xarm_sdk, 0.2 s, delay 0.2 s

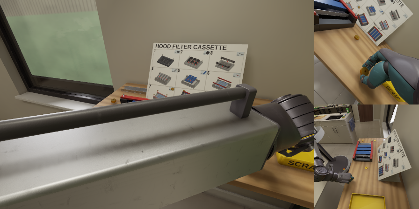R 535 -688 48, 0 1 -100, 100 -7 0, 20, tips 15 30 122, 23 65 123, 7 64 123, -8 29 64, -17 31 56. Base. Camera 171 -512 425, 85 13 -50, 12 -99 -6
arm.set_servo_cartesian([534.9, -688.4, 47.7, -179.9, -0.3, 86.1])
arm.set_gripper_position(182)
arm.move_thumb(14.6, 29.6, 121.8)
arm.move_index(23.4, 64.9, 122.9)
arm.move_middle(6.6, 64.2, 122.5)
arm.move_ring(-7.7, 28.8, 64.4)
arm.move_little(-16.6, 31.0, 56.4)
base.move(0.0, 0.0, 0.0)

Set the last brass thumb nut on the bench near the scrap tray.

arm.set_servo_cartesian([535.3, -686.5, 15.3, -180.0, 0.2, 80.1])
arm.set_gripper_position(56)
arm.move_thumb(14.1, 29.3, 121.9)
arm.move_index(23.4, 65.9, 122.9)
arm.move_middle(6.6, 64.9, 122.5)
arm.move_ring(-7.7, 28.8, 65.4)
arm.move_little(-16.5, 31.0, 57.8)
base.move(0.0, 0.1, 0.0)
